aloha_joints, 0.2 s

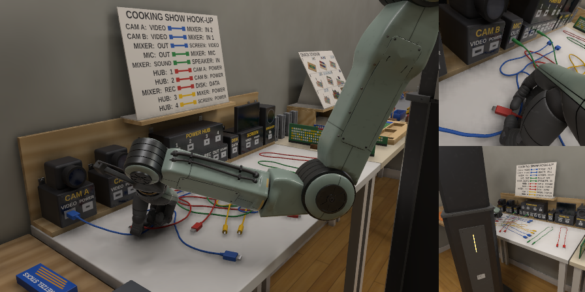R joints 18 14 93 -39 -102 106, 525 -288 -1, 25 -15 -96, -62 -79 -3, 3, tips 23 40 129, 25 72 131, 8 53 90, -13 48 80. Torso joints 644. Base. Camera 624 500 426, -33 -90 -27, -94 35 -1
[0.310, 0.243, 1.629, -0.689, -1.787, 1.847, 0.03, 0.023, 0.040, 0.129, 0.025, 0.072, 0.131, 0.008, 0.053, 0.090, -0.013, 0.048, 0.080, 0.644, 0.000, 0.000, 0.000]

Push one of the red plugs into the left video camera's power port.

[0.310, 0.243, 1.628, -0.689, -1.787, 1.848, 0.00, 0.022, 0.042, 0.129, 0.024, 0.067, 0.131, 0.008, 0.052, 0.089, -0.013, 0.048, 0.079, 0.643, 0.000, 0.000, 0.000]
